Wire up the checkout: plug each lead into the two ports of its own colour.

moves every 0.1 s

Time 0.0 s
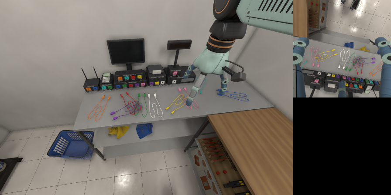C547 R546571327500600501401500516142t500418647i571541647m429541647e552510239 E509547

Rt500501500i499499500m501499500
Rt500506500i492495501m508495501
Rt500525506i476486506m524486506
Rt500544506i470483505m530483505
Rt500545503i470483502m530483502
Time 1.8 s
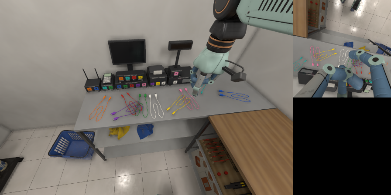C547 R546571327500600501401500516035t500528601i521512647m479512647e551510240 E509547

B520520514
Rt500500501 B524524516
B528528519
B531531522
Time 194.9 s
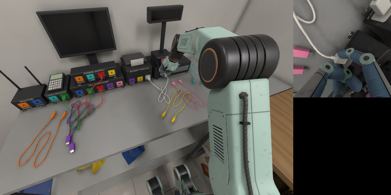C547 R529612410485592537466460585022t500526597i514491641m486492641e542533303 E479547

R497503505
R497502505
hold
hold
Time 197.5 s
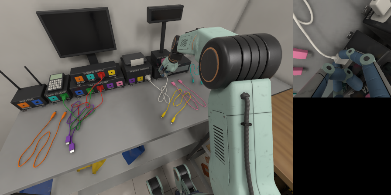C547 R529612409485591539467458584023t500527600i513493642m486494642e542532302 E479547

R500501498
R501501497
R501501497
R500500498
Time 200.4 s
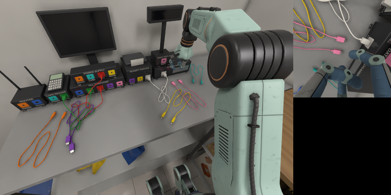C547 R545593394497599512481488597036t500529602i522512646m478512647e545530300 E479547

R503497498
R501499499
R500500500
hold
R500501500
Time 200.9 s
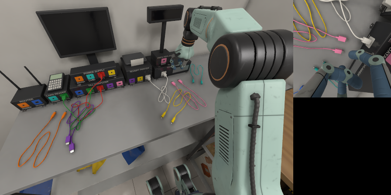C547 R546593394498599512481488597036t500529602i521512646m478512647e545530300 E479547

R500505500500498500500
R500511500500496500500
R500522499500492500500
R500530498500489500500
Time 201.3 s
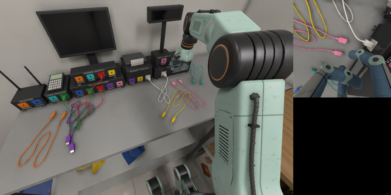C547 R546598394497599512475488596036t500529602i521512646m478512647e545530300 E479547

R501530498500489500500
R501526499500491500500
R500519499500493500500
R500511499500496500500
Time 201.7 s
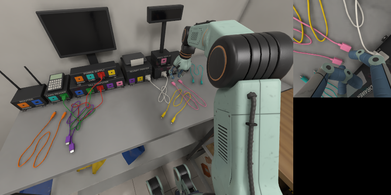C547 R546609393495599511461488591036t500529602i521512646m478512647e545531301 E479547

R500505500
hold
hold
hold
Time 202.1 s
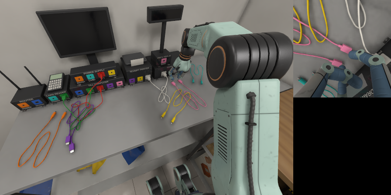C547 R546610393495599511460488591036t500528602i521512646m478512647e545531301 E479547

hold
R499501499
R499503498500499500500
R499504497
R498504497
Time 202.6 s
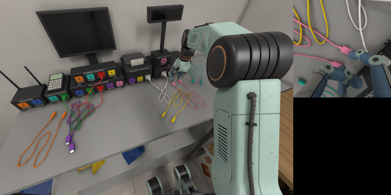C547 R546611392495599511459488591036t500529602i521512646m478512647e545531301 E479547

R498503497
R498503497
R498504498
R498504498
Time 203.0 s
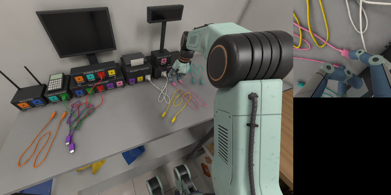C547 R545613391495599511459488591036t500529602i521512646m478512647e545530300 E479547

R499504498
R499504497501500501500
R498504497
R499504498
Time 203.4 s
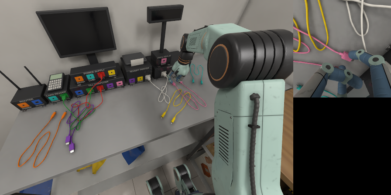C547 R544615390494599512460487591036t500529602i521512646m478512647e545529299 E479547

R499505499
R500505499
R500505499
R500505500
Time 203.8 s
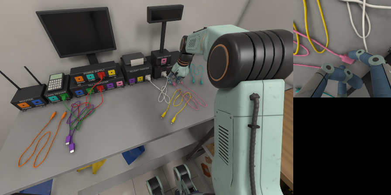C547 R544617390494599512460487591036t500529602i521512646m478512647e545530300 E479547

R500505500
R500505500
R500504500
R500504500
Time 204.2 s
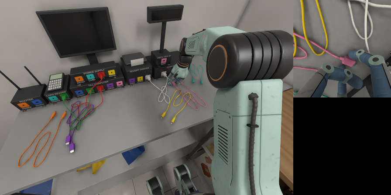C547 R544619390494599512460487591036t500528602i521512646m478512647e545530300 E479547

R500504500
R500504500
R500500500
Ri500501501m500500501
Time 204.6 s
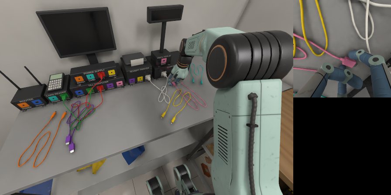C547 R544619390495599512460487590036t500529602i521512646m479513646e545530300 E479547

Rm500500501
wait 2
Rm500499500
hold
R500500500i500499500
hold
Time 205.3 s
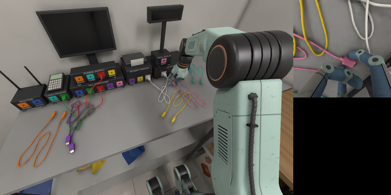C547 R544619390494599512460487591036t500529602i521512647m479512647e545530300 E479547

Rm499499499
hold
hold
R500499500i495497500m505498500
Ri480489493m519490495
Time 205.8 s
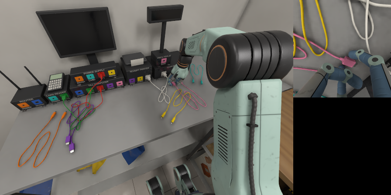C547 R544619390494599512460487591035t500529602i521512647m479511646e545530300 E479547

Ri479488491m520490493
Ri479488489m520489491
Ri476491485m524491487
Ri476494486m524494488
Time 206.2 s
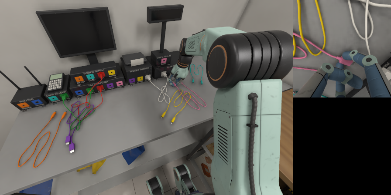C547 R544619390494599512460487591022t500529602i513501644m485501645e545530300 E479547

Ri476497487m523497488
hold
hold
R500494500
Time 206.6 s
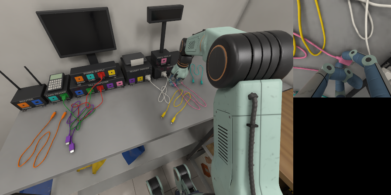C547 R544619390494599512460487591022t500529602i514500644m486501645e545530300 E479547

R499486500
R497473502501501500500
R493462504503502500500
R486455506504504500500
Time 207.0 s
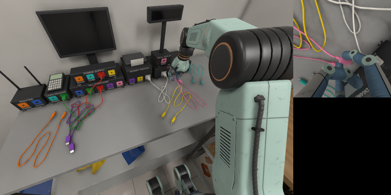C547 R542606391495599515462484591021t500528603i514500644m486501645e544528297 E479547

R481454509505505500500
R480461513505504500500
R482471517504504500500
R484486522503503500500
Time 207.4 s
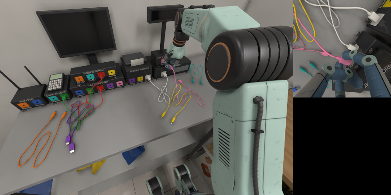C547 R534590397496598521468478592022t500529602i514500644m486501645e542527297 E479547

R487499524
R492504519
R495504512
R498502506
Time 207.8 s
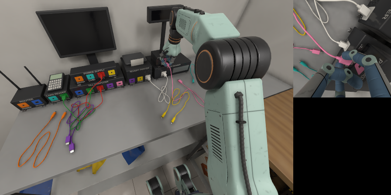C547 R530591404496597522468478592022t500529602i514500644m486501645e541534304 E479547

hold
R500500500
hold
hold
R499499505500501502500
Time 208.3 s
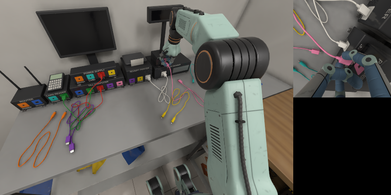C547 R530592405496597522468478592022t500529602i514500644m486501645e540534304 E479547

R498499510499502504500
R498500509
R498500506
R498499504
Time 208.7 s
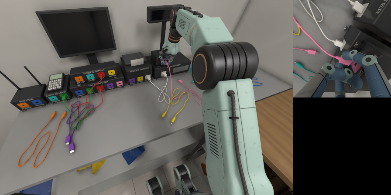C547 R529591408493597521470478593022t500529602i514500644m486501645e541538308 E479547

R498501505
R498500505
R498500504
R499499504502500501500
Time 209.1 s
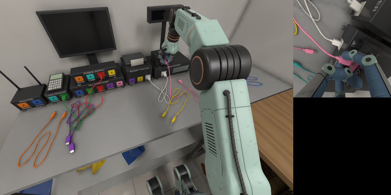C547 R529591410493597521470478593021t500528602i513500644m486501645e541541311 E479547

R498500505503500501500
R498499505503500501500
hold
R499500503
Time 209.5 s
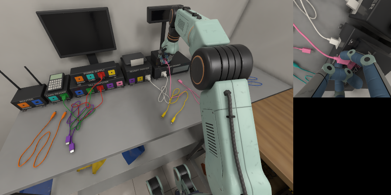C547 R528591411492597525471474592022t500529602i512496643m485499645e541540310 E479547

R499501502501500500500
R499501502
hold
hold
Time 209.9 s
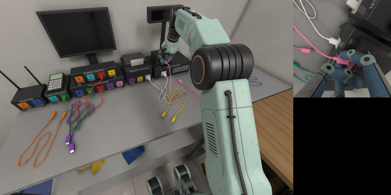C547 R528591411492596525471473592022t500529602i512495643m485499645e541540310 E479547

hold
hold
hold
hold
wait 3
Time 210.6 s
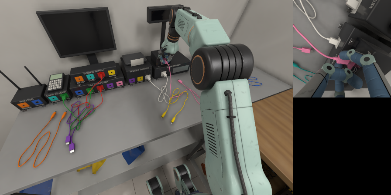C547 R528591411492596525471473592022t500529602i512495642m485499645e541540310 E479547

hold
R498501503502500501500
R497502504503500501500
R496501504504500501500
R496501504504500501500
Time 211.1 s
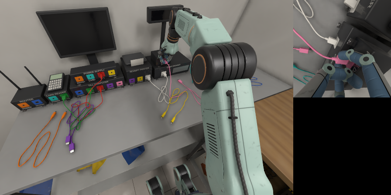C547 R528591412491595529471470591022t500528602i511493641m484499645e541538308 E479547

R497499504
R499498504501499501500
R500500504
R500504503501500501500
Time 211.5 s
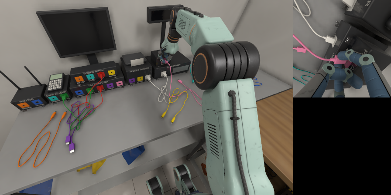C547 R528590413490595531471468590023t500529602i511492641m484499645e541537308 E479547

R498505503502500501500
R497505503
R496502502
R495499502501500500500
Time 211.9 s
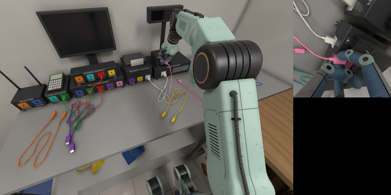C547 R527591413489594532471466590023t500529602i510492641m483498645e541537307 E479547

R496497503502500501500
R498497504
R499500504
R499503504501500500500
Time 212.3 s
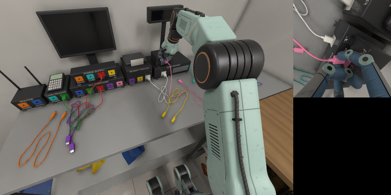C547 R527590414488594533472465589023t500529602i510491640m483497645e541536307 E479547

R498504504
R497504503
R497503503
R497501503
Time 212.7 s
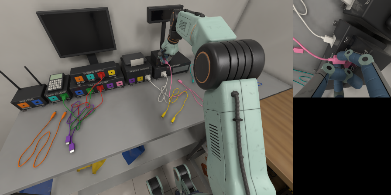C547 R527591414489593534472464589023t500529602i510491640m483497645e541536306 E479547

hold
hold
R497501501
R497501500
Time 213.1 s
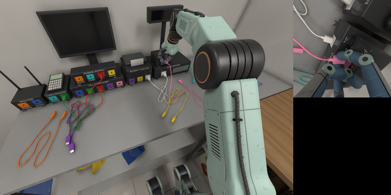C547 R527591414489593534472464589023t500528602i510492640m483497645e541536306 E479547

R498501499
R498501499
R498501499
R499501499
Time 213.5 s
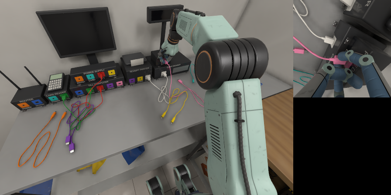C547 R527591413489593534472464589023t500529602i509494641m482498645e541535305 E479547

hold
hold
hold
R498500501500506501500
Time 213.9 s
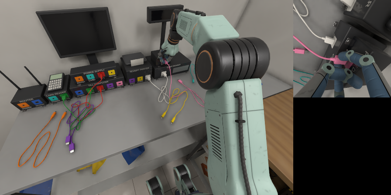C547 R527591413489593534472464589022t500529602i510494641m482499645e541534305 E479547

R497500501500512502500
R497500501500509501500
hold
R498501502
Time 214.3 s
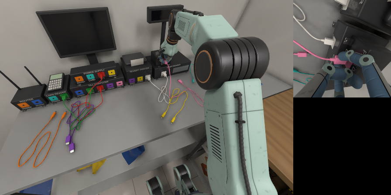C547 R527591413491593535483464592022t500529602i510494641m483499645e540534304 E479547

R497501503
R498499503
R499499503500500501500
R499500504
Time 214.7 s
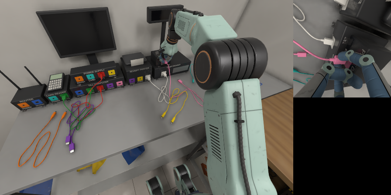C547 R527591413491593535483464592023t500529602i510493641m482499645e540535305 E479547

R499502504
R498503503
R498504503
R497502503
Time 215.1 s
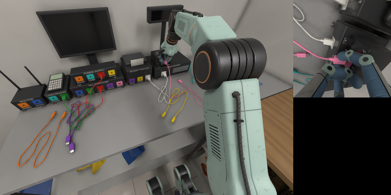C547 R527591413491593535483464592023t500528602i510493641m482498645e540535305 E479547

R497500504
R497498504
R498498504
R499500504
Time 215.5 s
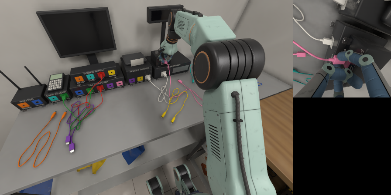C547 R526590414491593535483464592023t500529602i509492640m482497645e540535306 E479547

R499502504501500500500
R499503504
R498503503
hold
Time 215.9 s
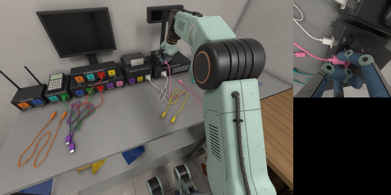C547 R527591414491593535484464592023t500528602i509492640m482497645e540535306 E479547

hold
hold
R498501504
hold
hold
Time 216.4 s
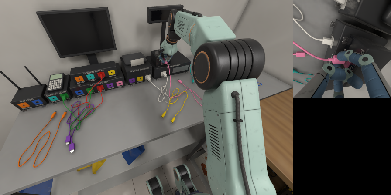C547 R527591414491593535484464592023t500529602i509492640m482497645e540535306 E479547

R497502503
R496502504501499501500
R497501504502499501500
R499499505
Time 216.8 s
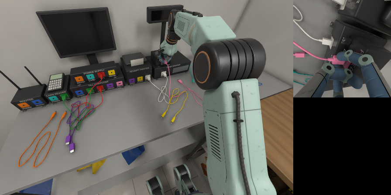C547 R526591414490593536483463591024t500529602i509492640m482496644e540535305 E479547

R499501505
R500504505501500500500
R499505504
R497505504
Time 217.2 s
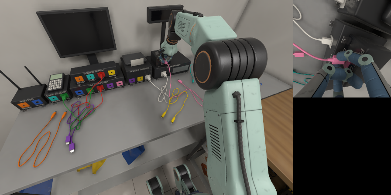C547 R527591414490592537483462591024t500528602i509491640m482496644e540535305 E479547

R496503504501500501500
R496500504
R497498504
R498498505502500500500
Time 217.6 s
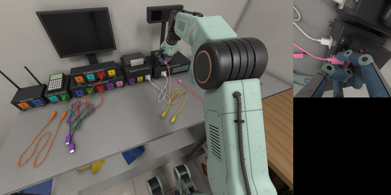C547 R526591414490592537484462591024t500529602i509491639m481496644e540535305 E479547

R499500505
R499502505
R498503504
hold
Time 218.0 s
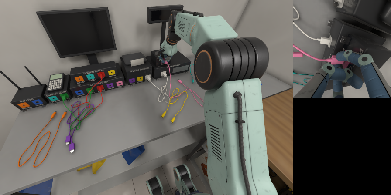C547 R526591415490592538484460590024t500528602i509490639m481496644e540534305 E479547

hold
hold
hold
R498502502501499498500
R498502500502499494500
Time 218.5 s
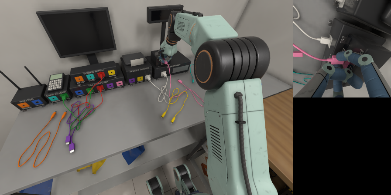C547 R526591414492592539483460590024t500529602i509491639m481496644e540534304 E479547

R498502500502500492500
R497502500503500492500
R497501501503500493500
R497501502502500495500
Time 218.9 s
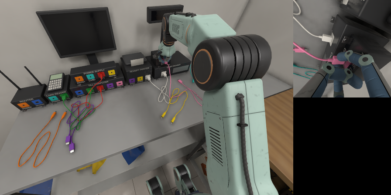C547 R526591414502591542479459589024t500528602i509492640m481498645e538532302 E479547

R498501503500500500500
R499500504499500505500
R499501504500500501500
R499502504502499496500
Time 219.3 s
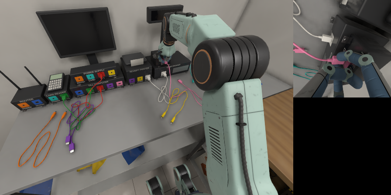C547 R526591414501591541479460589024t500529602i509491639m481497645e538533303 E479547

R498503504501499500500
R498503505499500506500
R498502504500500502500
R497501504502500496500
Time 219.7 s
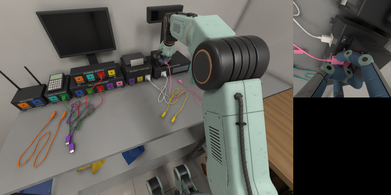C547 R526591414499591541480459589024t500529602i508491639m481497645e538533303 E479547

R497500504501500499500
R498500504500499503500
R499501504501499502500
R498501504502500499500
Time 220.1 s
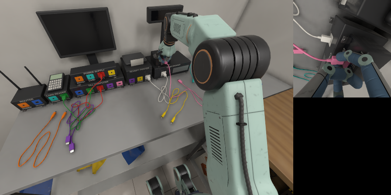C547 R526591415498591542480459589024t500528602i508490639m481497645e538533303 E479547

hold
hold
R497501504499499504500
R497501504498499508500
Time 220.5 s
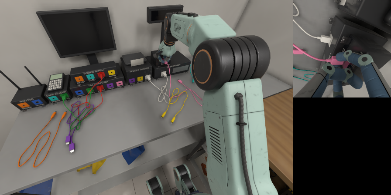C547 R526591415496591541481459589024t500529602i508490639m481497645e538533303 E479547

R498500504
R499499503
R498500503501500497500
R498502503503500494500
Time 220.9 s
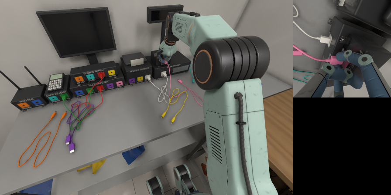C547 R526591415496591541481459589024t500528602i508490639m481498645e539533304 E479547

R497503503503500495500
R497504503
R498503503499500503500
R498501504498500507500
